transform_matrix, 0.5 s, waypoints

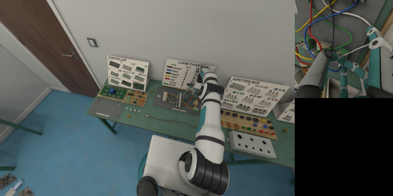R 722 -103 901, -25 -11 -96, 74 -66 -12, 1, tips 0 -7 133, 89 -29 145, 5 4 131, -7 9 134, -89 -29 145. Base. Camera 12 204 1760, 53 14 -83, 25 -97 0
matrix: 0.622 0.741 -0.254 0.722 0.742 -0.661 -0.112 -0.103 -0.251 -0.119 -0.961 0.901; gripper: 0.001; thumb: 0.000 -0.007 0.133; index: 0.089 -0.029 0.145; middle: 0.005 0.004 0.131; ring: -0.007 0.009 0.134; little: -0.089 -0.029 0.145
base: 0.000 0.000 0.000

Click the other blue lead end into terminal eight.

matrix: 0.622 0.742 -0.251 0.722 0.743 -0.660 -0.111 -0.103 -0.248 -0.117 -0.962 0.893; gripper: 0.000; thumb: 0.000 0.008 0.119; middle: -0.002 -0.004 0.122; ring: 0.003 -0.005 0.120; little: -0.090 -0.029 0.145
